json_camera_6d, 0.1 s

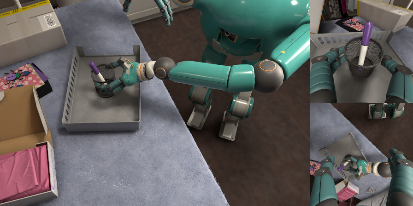R -24 -282 945, 1 55 84, 92 32 -21, 126, tips 0 -75 146, 12 74 147, -12 74 147. L -175 -89 1048, -88 8 47, 20 -83 51, 72, tips 0 49 145, 12 -41 146, -12 -40 146. Camera 910, 0 -55 -84
{"right": {"position": [-0.024, -0.282, 0.945], "rotation": [0.382, -0.773, 0.506, 0.924, 0.317, -0.215], "gripper": 0.126, "thumb": [0.000, -0.075, 0.146], "index": [0.012, 0.074, 0.147], "middle": [-0.012, 0.074, 0.147]}, "left": {"position": [-0.175, -0.089, 1.048], "rotation": [-0.434, -0.548, -0.715, 0.203, -0.833, 0.515], "gripper": 0.072, "thumb": [0.000, 0.049, 0.145], "index": [0.012, -0.041, 0.146], "middle": [-0.012, -0.040, 0.146]}}

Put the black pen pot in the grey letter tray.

{"right": {"position": [-0.024, -0.282, 0.945], "rotation": [0.382, -0.773, 0.506, 0.924, 0.317, -0.215], "gripper": 0.126, "thumb": [0.000, -0.075, 0.146], "index": [0.012, 0.074, 0.147], "middle": [-0.012, 0.074, 0.147]}, "left": {"position": [-0.175, -0.085, 1.053], "rotation": [-0.434, -0.548, -0.715, 0.203, -0.833, 0.515], "gripper": 0.058, "thumb": [0.000, 0.032, 0.144], "index": [0.012, -0.026, 0.145], "middle": [-0.012, -0.026, 0.144]}}
